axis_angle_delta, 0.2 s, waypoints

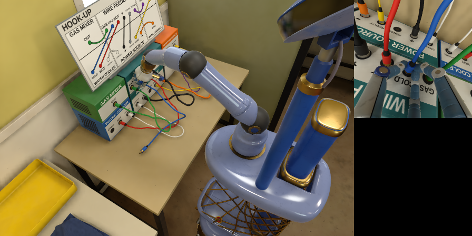R 695 -64 1009, 47 -9 -88, 17 99 -1, 9, tips 0 -20 150, 8 6 146, -2 7 145. Base. Camera -34 684 1911, 36 -54 -76, -85 -52 -4

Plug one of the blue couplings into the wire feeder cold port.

position: -0.1 0.1 0.0; rotation: -0.12 -0.10 0.99 1.5; gripper: 4.0; thumb: 0.0 4.1 -2.7; index: -3.5 -2.1 -3.4; middle: 2.9 -2.3 -3.3
base: 0.0 0.0 0.0
